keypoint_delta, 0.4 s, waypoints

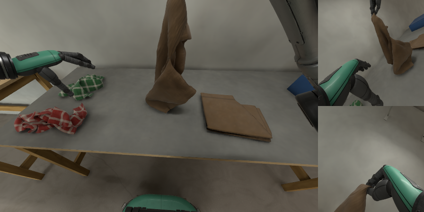R 63 -33 429, -16 54 83, -3 -84 54, 0, tips 15 36 124, 22 50 125, 5 49 126, -12 47 122, -28 88 110. L -271 197 318, 31 87 38, -53 49 -69, 96, tips 15 12 123, 21 -106 124, 4 -106 125, -13 -107 122, -28 -104 102. Base. Head 3 36. Camera 447, -1 72 69, 100 1 0

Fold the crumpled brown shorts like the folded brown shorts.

R497453495479477511477467510t505538480i496477489m500488493r500501500l500501500 L500499499
